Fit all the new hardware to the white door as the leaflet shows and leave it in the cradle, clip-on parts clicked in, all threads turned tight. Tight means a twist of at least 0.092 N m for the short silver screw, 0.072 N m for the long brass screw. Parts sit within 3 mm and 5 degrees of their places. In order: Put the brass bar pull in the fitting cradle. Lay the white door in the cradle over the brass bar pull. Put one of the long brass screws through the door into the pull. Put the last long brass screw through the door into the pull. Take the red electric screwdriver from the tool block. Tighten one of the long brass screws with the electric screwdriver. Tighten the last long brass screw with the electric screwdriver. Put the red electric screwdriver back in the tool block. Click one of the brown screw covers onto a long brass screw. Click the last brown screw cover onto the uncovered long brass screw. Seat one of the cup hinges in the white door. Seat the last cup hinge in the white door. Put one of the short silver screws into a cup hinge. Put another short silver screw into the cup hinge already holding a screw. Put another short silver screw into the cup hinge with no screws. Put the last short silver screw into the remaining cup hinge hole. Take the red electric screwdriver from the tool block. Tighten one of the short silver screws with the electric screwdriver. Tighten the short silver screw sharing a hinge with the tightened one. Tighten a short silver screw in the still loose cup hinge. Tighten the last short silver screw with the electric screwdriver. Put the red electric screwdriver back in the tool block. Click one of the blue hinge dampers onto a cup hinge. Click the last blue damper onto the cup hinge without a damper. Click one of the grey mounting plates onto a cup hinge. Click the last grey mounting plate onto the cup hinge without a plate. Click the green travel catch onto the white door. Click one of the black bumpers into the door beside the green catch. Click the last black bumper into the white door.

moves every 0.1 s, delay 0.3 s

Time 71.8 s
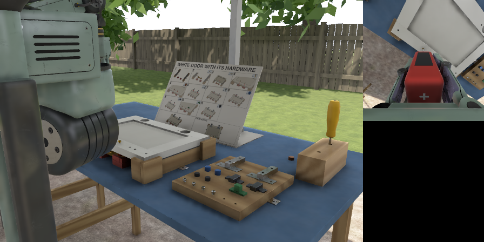C515 R440539478502600501599498486042e386509410

R501493499499497500500
R506490494499498500500
R512489488e503491499
R519494481500502500500e501492496
R525497476e501494497
R527498473500502500500e501494497
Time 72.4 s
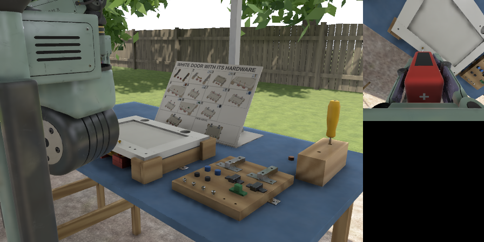C515 R441536476502600501599498488041e387507410

R525498475499503500500e502494499
R520500480e502497501
R514501487e501499501
R506501494
hold
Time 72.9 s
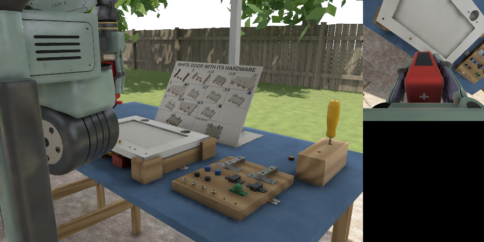C515 R455536463501600500599499484041e388504409

hold
hold
hold
hold
hold
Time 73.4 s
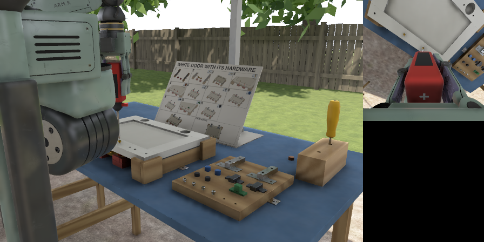C515 R457536461502600500599498484041e388504409

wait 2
R500501500
R500504500501501500500
R500506500
R500505500
R500506500
R500507500
hold
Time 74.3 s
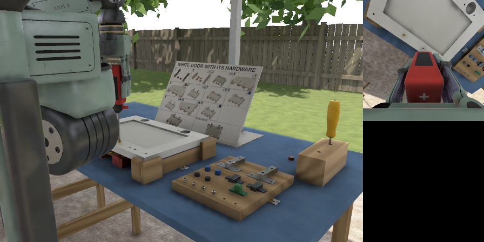C515 R457538461502600501599499483041e387505409

R500508501
hold
hold
R500507500
hold
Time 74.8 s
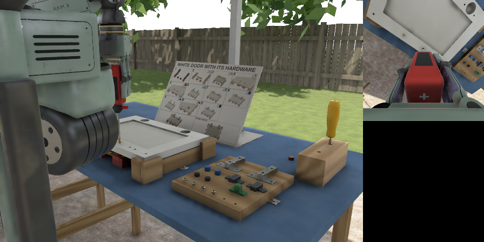C515 R457538461502600501599498483042e387505409

hold
R500507500
hold
hold
R500508501
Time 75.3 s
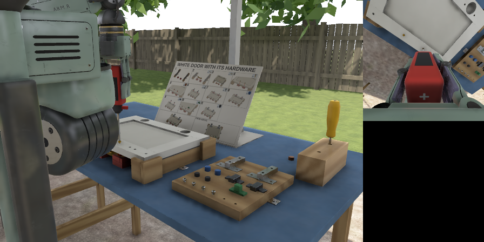C515 R457538461502600501599498483042e387505409

hold
hold
R500507500
hold
hold
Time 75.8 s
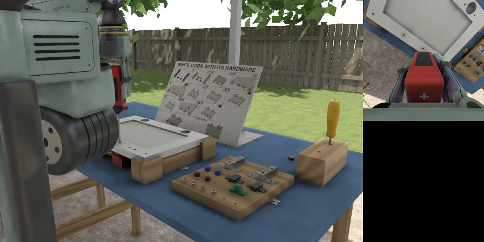C515 R457538461502600501599498483042e387506410

R500507501
hold
R500507500
R500507500
hold
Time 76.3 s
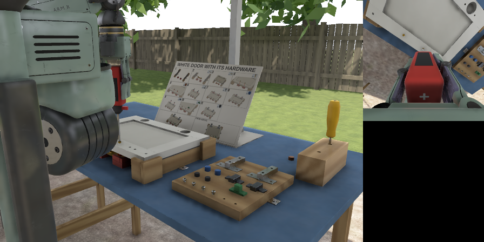C515 R457539461502600501599498483042e387506410

R500507501
hold
R500508500
hold
R500507500
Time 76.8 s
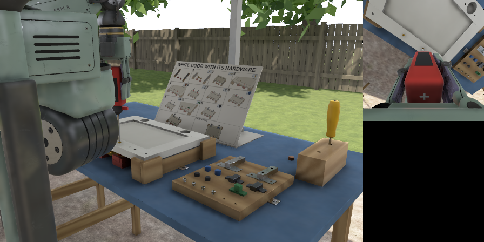C515 R457539461502600501599498483042e387506410

hold
hold
R501507500
hold
R501508500
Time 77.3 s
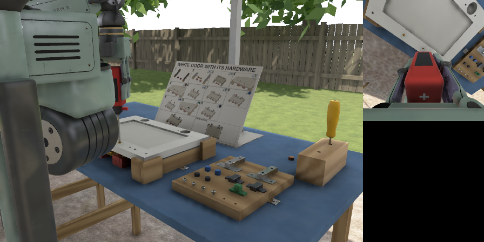C515 R457539461502600501599498484042e387506409

hold
hold
hold
R501500500500500500500
R502492500500498500500
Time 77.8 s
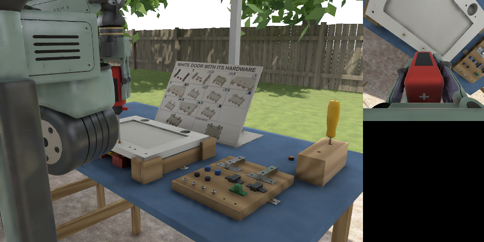C515 R457539461502600501599498485042e387506410

R508483499
R516479497500501500500
R531488495500503500500e517494521
R545497493500506500500e523499531
R553500492500507500500e529498534
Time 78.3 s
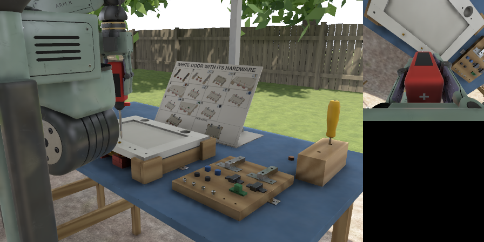C515 R460533461502600501599498486041e390503412

R553499491500507500500e533497533
R554499491500507500500e537501535
R553499492500507499500e539499531
R552500492500507499500e539493524
R552499492500507499500e541490520
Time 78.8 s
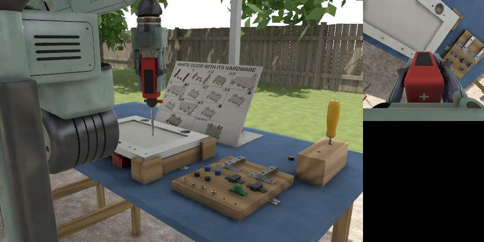C515 R488533457501600500597499474041e406502430

R553499492501507499500e544490518
R554499492501507499500e546492516
R553499492500507500500e547492513
R553499491500507499500e549494511
R553499492500507499500
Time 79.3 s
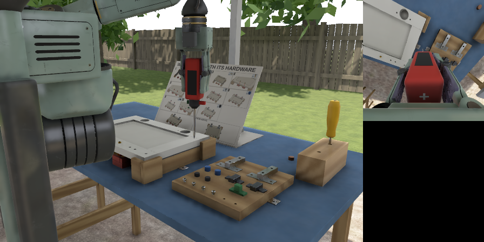C515 R517533452501600500592499462041e430497441

R553499492501507499500e553509513
R552499492501507499500
R552500492500507499500
R553500492500507499500e552501496
R553499493501507499500e551500491
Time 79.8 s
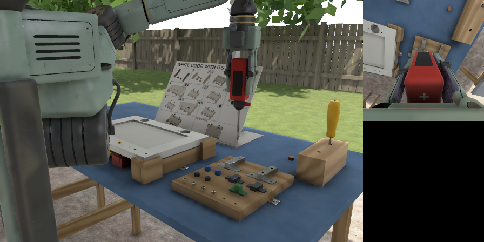C515 R546533448501600500586499449041e459499447

R552499493501506499500e551501488
R552499492500506499500e552503485
R551499493500507499500e550503482
R549499493501507499500e549504478
R539502495501505499500e538503480
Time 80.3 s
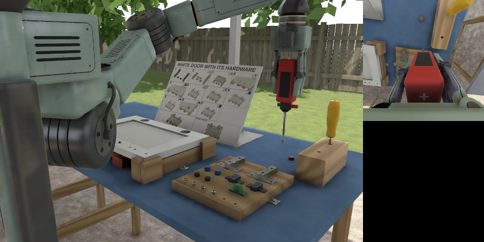C515 R575533443501600499579499439041e488500442

R526504497501503499500e525503486
R511502500
R502499501500501499500
hold
hold
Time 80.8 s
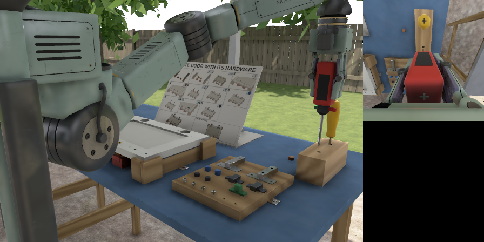C515 R593534440501600500574499433041e507502434

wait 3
R500499500
hold
hold
R500502501501499500500
R500506501
R500510501500499501500
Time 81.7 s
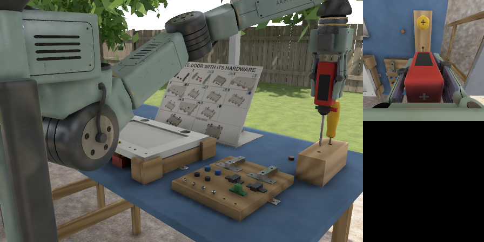C515 R593534441502600499574498432041e506502434

R500512500
R500514500
R499517500
R500522500
R500526500e495509507
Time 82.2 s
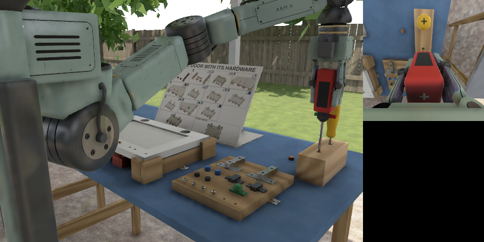C515 R593541441501600500575499433041e506505436

R500525500
R499519500
R500510500
hold
R500499499
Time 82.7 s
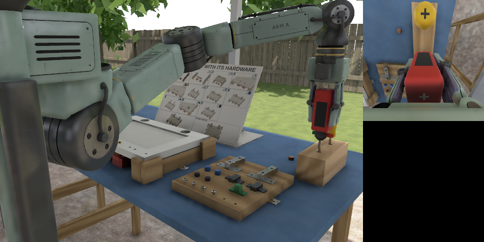C515 R593553441501600500575499433041e504510440

hold
R499500500500500500518
hold
hold
hold
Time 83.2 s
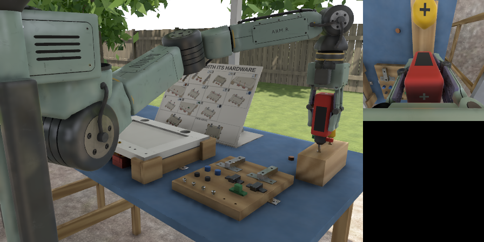C515 R593554441501600500575499433042e504511440

hold
hold
R500497500
R500484500
R500469500
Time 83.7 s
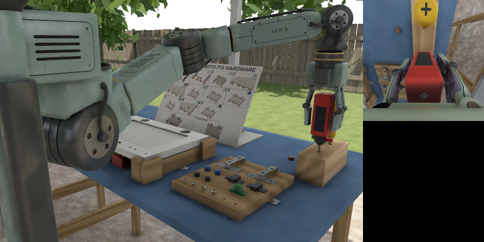C515 R593554441501600500575499433060e504511440

R500462499e505481488
R500462499
R500463500
R501464501
R500468504500497500500
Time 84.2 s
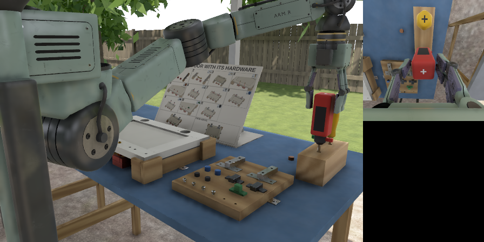C515 R593537441501600500575499433060e506504435

R498474508501494500476
R498485509501489500500e502490492
R498495509500484500500
R498501510500481500500
R498504512500480500500
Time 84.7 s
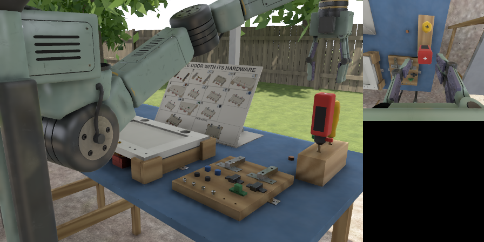C515 R592523444501600500581499441052e510498429

R497505513500481500500
R497505513500481500500
R497505513500481500500
R497506513500481500500e499499501
R497505512500482501500
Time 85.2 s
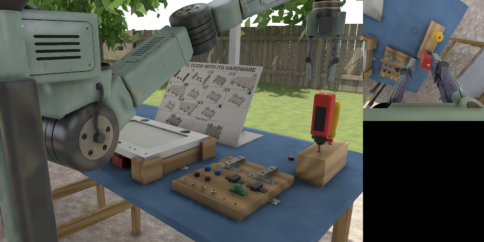C515 R591525450501600500596499473036e509498430

R497504512500482500500
R498506512500481500500
R497506514500481500500
R497505513500481500500
R497505513501481500500
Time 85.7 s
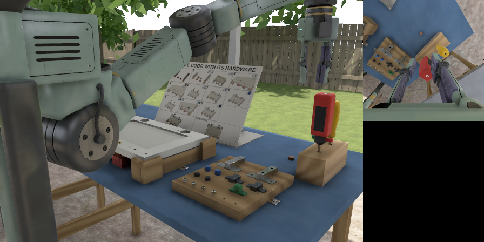C515 R589528457501600500600499509036e509499431

R497506512501481501500
R498506512500482501500
R498507511500482500500
R497507510500481500500e498500502
R497507509500481500500
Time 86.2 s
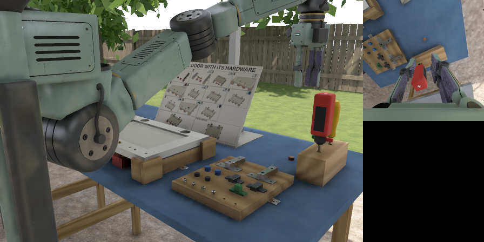C515 R588531464500600500590500544036e510502431

R499510508500482500500
R499524509500488500500
R498538510500494500500
R498548508e484517519
R499551503e485518518
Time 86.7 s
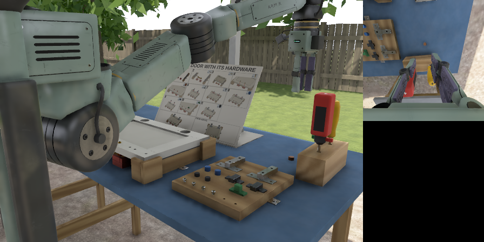C515 R586540469500600500571500570036e508504434

R500554500500500500500e487521516
R500551499e490521513
R500541499e493516509
R500529500e495513506
R500515501
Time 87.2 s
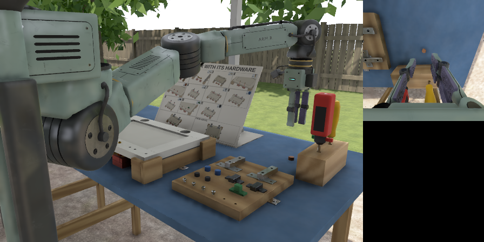C515 R586566471499600500570500571036e501515443

hold
hold
hold
hold
hold
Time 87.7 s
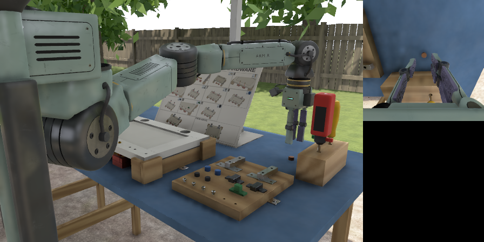C515 R586574471500600500570500571036e500518444

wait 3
R500509500
R500518500
R501524500
R501524500
R500522499
R500517500e499506502
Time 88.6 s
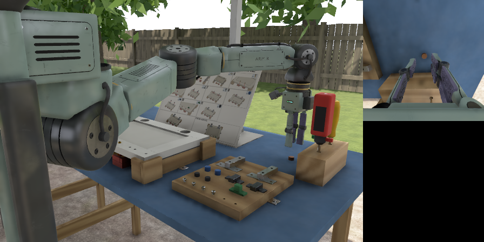C515 R586579471500600500570500571036e500522445

R500510501e499500500
Re499500500
hold
hold
R500500500
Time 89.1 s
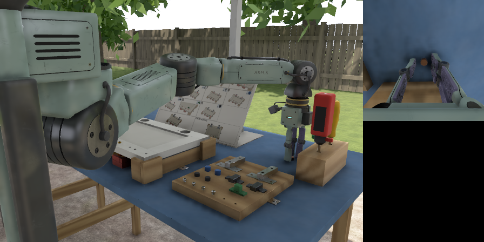C515 R586588471500600500570500571036e500525446

hold
hold
hold
hold
R500500500500500500472
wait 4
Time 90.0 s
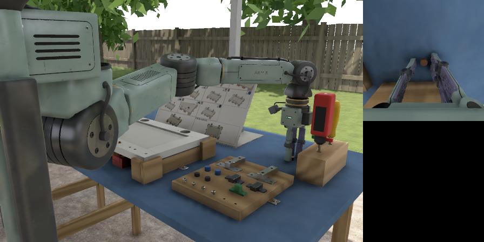C515 R586588471500600500570500571028e500525446

hold
hold
hold
R500497500
R500493500
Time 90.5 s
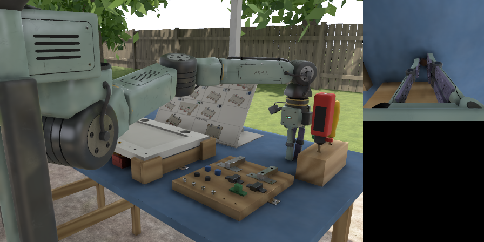C515 R586588471500600500570500571015e500525446

R495488500
R485486501
R473485502
R462482503e460484512
R456480504499500500500e454481510
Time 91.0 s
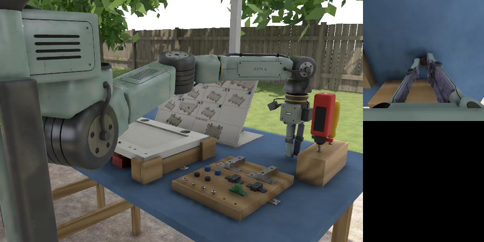C515 R584583471500600501570500571015e496523447

R452480504e452482508
R452480503
R453480503
R451483502
R450488499e452488497
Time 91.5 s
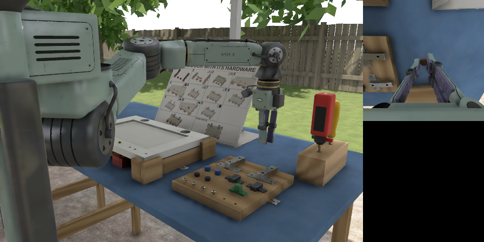C515 R560573473501600501570499571015e472514452

R450494497
R450497495
R448500494e451496490
R447500493e451496487
R449500493e453499485
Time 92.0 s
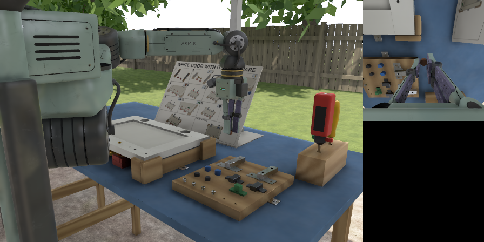C515 R530567471500600501570499571015e445509451

R450500493e454501482
R449501493e454502479
R449500493e456502477
R448500493e457503474
R448500493e458505471
